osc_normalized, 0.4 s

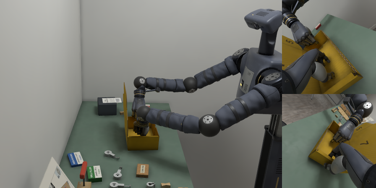R 614 -121 894, 7 -1 -100, -6 100 -1, 1, tips 16 31 124, 18 50 121, 7 45 59, -10 43 56, -22 42 51. L 602 31 868, 6 -1 -100, 2 100 -1, 21, tips 13 -22 124, 15 -72 126, 7 -44 74, -10 -40 66, -22 -39 59. Base. Camera 678 1526 1678, -4 -94 -35, -100 2 4

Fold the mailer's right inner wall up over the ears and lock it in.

[0.000, 0.000, 0.000, 0.000, 0.000, 0.000, 0.99, -0.006, -0.024, 0.009, -0.006, 0.027, 0.014, 0.000, 0.000, 0.000, 0.000, 0.000, 0.000, 0.000, 0.000, 0.000, 0.000, 0.000, 0.000, 0.000, 0.000, 0.000, 0.86, 0.000, 0.000, 0.000, 0.000, 0.000, 0.000, 0.000, 0.000, 0.000, 0.000, 0.000, 0.000, 0.000, 0.000, 0.000, 0.000, 0.000, 0.000]
